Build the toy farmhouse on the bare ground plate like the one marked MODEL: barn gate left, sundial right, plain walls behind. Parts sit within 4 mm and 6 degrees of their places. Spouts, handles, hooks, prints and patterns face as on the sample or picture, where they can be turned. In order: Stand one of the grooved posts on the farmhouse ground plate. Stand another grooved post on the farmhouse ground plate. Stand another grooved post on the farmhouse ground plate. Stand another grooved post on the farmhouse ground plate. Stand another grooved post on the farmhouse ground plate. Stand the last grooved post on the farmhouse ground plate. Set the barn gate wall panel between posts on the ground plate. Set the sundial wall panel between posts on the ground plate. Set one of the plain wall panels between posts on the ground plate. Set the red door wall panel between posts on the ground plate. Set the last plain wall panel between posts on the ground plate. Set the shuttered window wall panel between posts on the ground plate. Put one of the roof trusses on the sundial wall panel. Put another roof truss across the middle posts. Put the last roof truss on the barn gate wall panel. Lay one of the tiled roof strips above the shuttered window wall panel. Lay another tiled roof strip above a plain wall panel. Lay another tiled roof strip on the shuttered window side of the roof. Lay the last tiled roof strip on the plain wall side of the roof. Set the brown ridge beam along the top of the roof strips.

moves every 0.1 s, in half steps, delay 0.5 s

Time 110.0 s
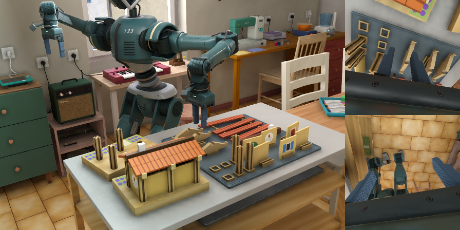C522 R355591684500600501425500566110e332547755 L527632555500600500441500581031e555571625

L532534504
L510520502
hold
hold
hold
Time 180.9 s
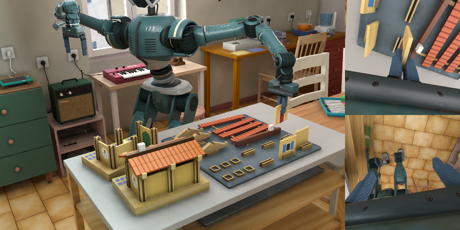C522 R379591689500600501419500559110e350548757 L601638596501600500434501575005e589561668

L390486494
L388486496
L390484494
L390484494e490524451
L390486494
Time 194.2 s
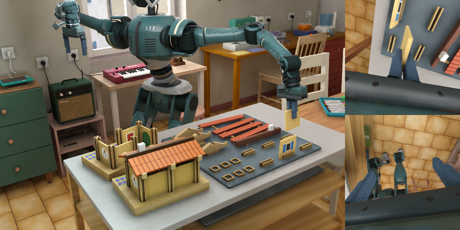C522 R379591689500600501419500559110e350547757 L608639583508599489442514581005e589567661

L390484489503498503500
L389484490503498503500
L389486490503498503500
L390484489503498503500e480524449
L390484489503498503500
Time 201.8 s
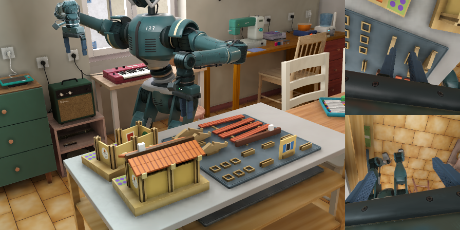C522 R379591689500600501419500559110e350548757 L513629568501600499438502578025e565580623

L608504497500504500500
L607506498499504498500
L607508498499504498500e520490530
L607510498499504498500e515494524
L605512497499504498500e511496519
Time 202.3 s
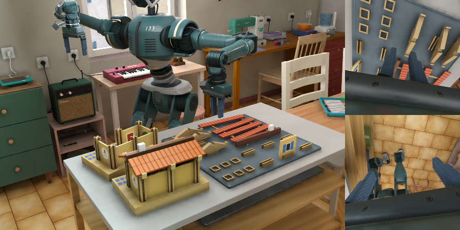C522 R379591689500600501419500559110e350548757 L545629567501600498441502581025e577574635

L602516497e506498510
L601520498499504498500
L598524498
L595530497499504498500
L588538498
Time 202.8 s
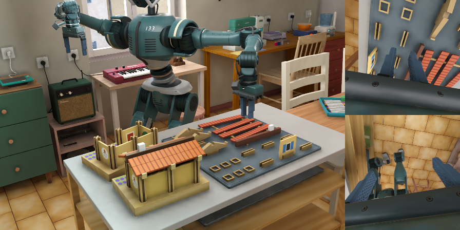C522 R379591689500600501419500559110e350548757 L570631567502600497444503583025e581571643

L577550497499502498500
L564558498499502498500
L540552500
L518540500
L504522499
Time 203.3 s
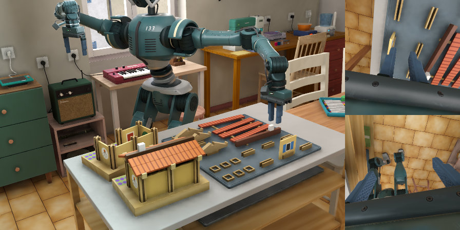C522 R379591689500600501419500559110e350548757 L597640566502600496446504584025e581572642

hold
hold
hold
L500512500
L498528501
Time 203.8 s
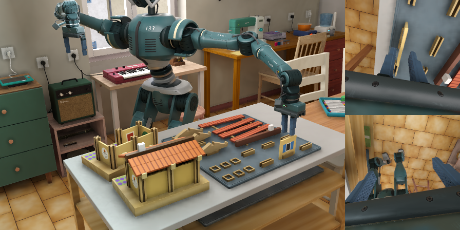C522 R379591689500600501419500559110e350548757 L604650566502600496447505585025e577576636

L500542500
L502548499
L502544499
L502536499
L502520499
hold
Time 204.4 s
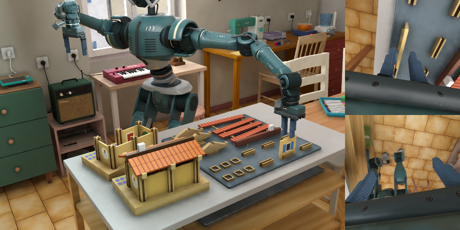C522 R379591689500600501419500559110e350548757 L604655566502600496447504585025e576577635

hold
hold
L500500500502500499475
hold
hold
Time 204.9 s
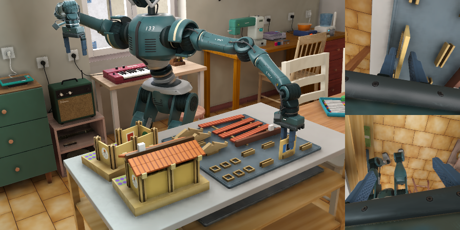C522 R379591689500600501419500559110e350548757 L604663566502600496447505585025e573581631

hold
hold
hold
hold
hold
hold
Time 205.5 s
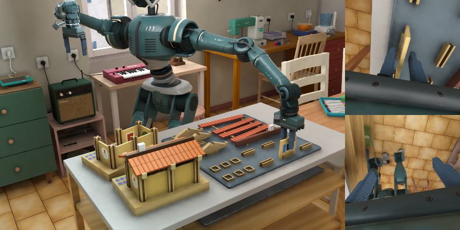C522 R379591689500600501419500559110e350548757 L604663566503600497447504585022e573581631

hold
L500484500
L498464501
L493430501
L482412500
L456414501
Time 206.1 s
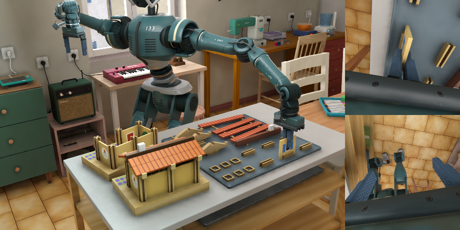C522 R379591689500600501419500559110e350548757 L604663566502600497447504585005e573581631

L428426501501498502500
L405444503
L395462503500498503500e513496518
L388476504500496503500
L388482504501496502500
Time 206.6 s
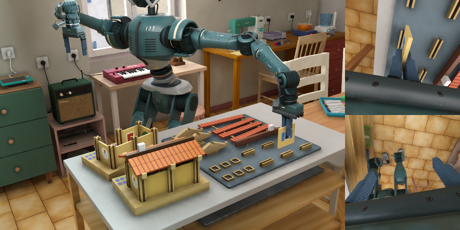C522 R379591689500600501419500559110e350547757 L598644566503600496447505585005e579574639

L385486504503496500500
L386488503
L388486504501496502500
L388486504
L389486503501496502500
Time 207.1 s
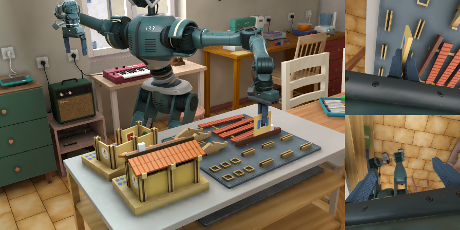C522 R379591689500600501419500559110e350548757 L570635567503600497444504583005e582572643

L388486504
L388484504501496502500
L386484503
L386486503501496502500
L389486503
